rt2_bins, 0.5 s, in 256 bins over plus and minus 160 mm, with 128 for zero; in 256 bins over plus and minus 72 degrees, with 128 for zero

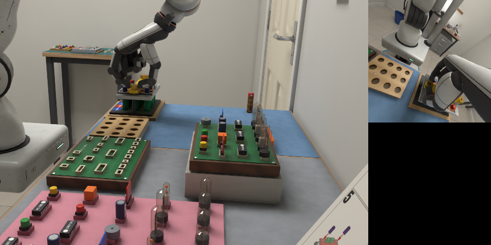R 377 204 88, 0 -1 -100, -99 11 0, 9, tips 23 45 154, 25 87 156, 9 63 89, -14 59 80, -32 60 73. Base. Camera 609 -862 338, -8 95 -31, 100 9 4

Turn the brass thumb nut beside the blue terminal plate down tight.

0 128 128 128 128 128 127 234 128 127 128 128 129 128 128 128 128 128 128 128 128 128 128 128 128 128
